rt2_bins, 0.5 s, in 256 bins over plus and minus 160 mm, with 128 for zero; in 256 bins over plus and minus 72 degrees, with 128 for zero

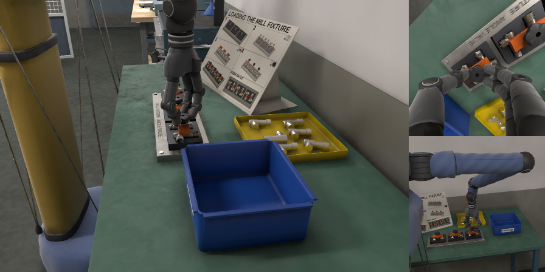R 446 -461 92, 0 1 -100, 52 85 1, 29, tips 0 -28 176, 15 24 177, -15 23 177. Base. Camera 485 -1256 456, 2 88 -47, 100 -2 0

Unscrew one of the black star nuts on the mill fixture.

0 128 128 128 128 127 220 232 128 128 128 128 128 128 128 128 128 128 128 128
